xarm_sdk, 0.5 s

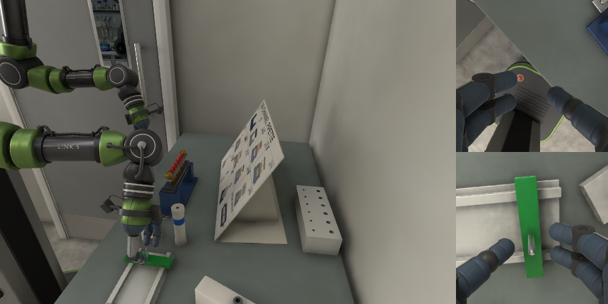R 380 -297 56, 1 3 -100, 34 94 3, 30, tips 0 -24 145, 12 23 146, -12 23 146. L 365 109 120, 11 13 -99, 37 -93 -8, 26, tips 0 22 145, 12 -21 147, -12 -21 147. Base. Camera 471 -734 533, 19 86 -47, 98 -20 2
right.set_servo_cartesian([380.2, -296.7, 56.5, 178.1, -0.3, 160.2])
right.set_gripper_position(205)
right.move_thumb(0.0, -24.4, 145.2)
right.move_index(11.5, 23.3, 146.3)
right.move_middle(-11.5, 23.1, 146.3)
left.set_servo_cartesian([365.0, 109.4, 119.7, -175.5, -8.3, 21.2])
left.set_gripper_position(176)
left.move_thumb(0.0, 22.0, 145.1)
left.move_index(11.5, -21.4, 146.9)
left.move_middle(-11.5, -21.2, 146.7)
base.move(0.0, 0.0, 0.0)

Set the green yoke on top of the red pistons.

right.set_servo_cartesian([379.9, -296.5, 29.8, 178.1, -0.1, 160.2])
right.set_gripper_position(198)
right.move_thumb(0.0, -22.4, 145.2)
right.move_index(11.5, 21.4, 146.2)
right.move_middle(-11.5, 21.3, 146.3)
left.set_servo_cartesian([364.9, 109.4, 119.7, -175.5, -8.3, 21.2])
left.move_thumb(0.0, 21.8, 145.1)
left.move_index(11.5, -21.3, 147.0)
left.move_middle(-11.5, -21.8, 146.9)
